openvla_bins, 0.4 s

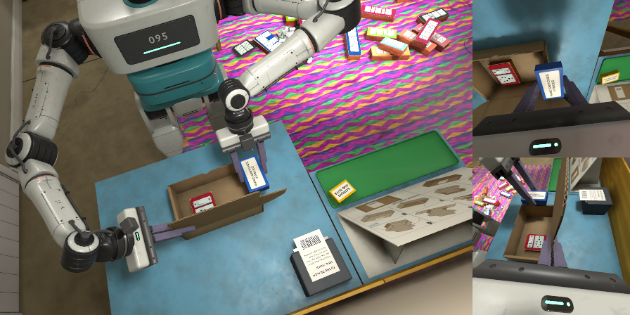R -122 176 772, 68 -1 73, 34 89 -30, 3. L 47 43 869, 21 72 66, 94 -34 7, 59. Base. Camera 917, -9 -44 -89

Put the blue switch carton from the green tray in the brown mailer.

128 128 128 128 128 128 10 80 149 126 128 128 128 113 128 128 128
